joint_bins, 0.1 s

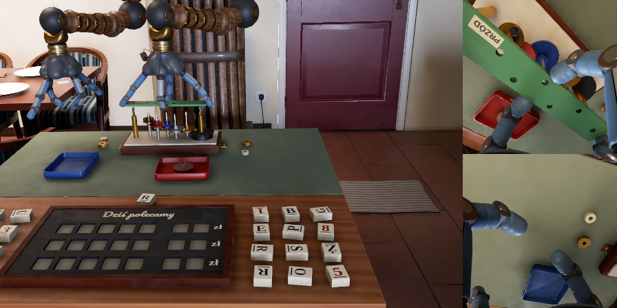R joints 9 -12 18 111 4 -100 -82, 400 -431 879, 0 0 -100, 56 83 0, 47, tips 0 -33 163, 146 0 157, 0 34 163, -140 0 163. L joints -33 9 -6 91 2 -101 34, 490 -91 896, -2 -1 -100, -100 9 2, 35, tips 0 30 163, 139 0 164, 0 -25 162, -137 0 164. Torso joints 601. Base. Camera 2003 87 1337, -93 1 -37, 3 100 -3

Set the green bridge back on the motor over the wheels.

128 128 128 128 128 128 128 62 128 128 128 128 128 128 128 128 128 128 128 128 128 128 128 127 128 129 130 27 128 128 128 128 128 128 128 128 128 128 128 128 128 128 128 128
